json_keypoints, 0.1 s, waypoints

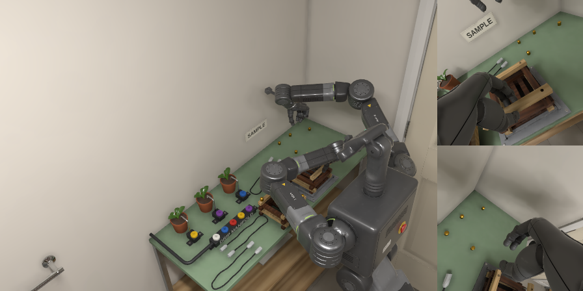R 536 -322 241, -2 2 -100, -5 -100 -2, 26, tips 15 27 125, 24 67 126, 7 68 126, -10 41 66, -21 39 59. L 342 -244 116, -1 -17 -99, -100 5 1, 12, tips 15 -34 125, 24 -61 125, 7 -60 126, -10 -43 56, -22 -42 50. Base. Camera -375 939 1391, 59 -51 -63, -71 -70 -10
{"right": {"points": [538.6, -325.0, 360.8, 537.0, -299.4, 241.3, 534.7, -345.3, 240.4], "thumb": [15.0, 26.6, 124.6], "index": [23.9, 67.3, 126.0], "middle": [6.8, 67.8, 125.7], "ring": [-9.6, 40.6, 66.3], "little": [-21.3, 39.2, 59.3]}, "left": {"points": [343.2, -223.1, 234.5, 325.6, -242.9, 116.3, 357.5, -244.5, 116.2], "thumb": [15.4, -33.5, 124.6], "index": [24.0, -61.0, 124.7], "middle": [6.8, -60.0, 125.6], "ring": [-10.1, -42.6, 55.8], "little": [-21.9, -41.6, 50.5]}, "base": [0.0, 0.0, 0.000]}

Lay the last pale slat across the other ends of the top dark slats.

{"right": {"points": [536.8, -324.3, 360.5, 536.9, -299.0, 240.9, 534.8, -345.0, 240.1], "thumb": [15.1, 26.4, 124.7], "index": [23.8, 67.4, 126.0], "ring": [-9.6, 40.7, 66.4], "little": [-21.1, 39.2, 58.7]}, "left": {"points": [343.5, -222.3, 227.4, 332.1, -243.0, 109.3, 352.1, -243.9, 109.2], "thumb": [16.4, -43.1, 121.5], "index": [22.9, -55.9, 123.5], "middle": [6.0, -54.1, 123.4], "ring": [-9.7, -41.3, 57.0], "little": [-21.3, -40.8, 51.2]}, "base": [-0.9, -0.5, 0.000]}
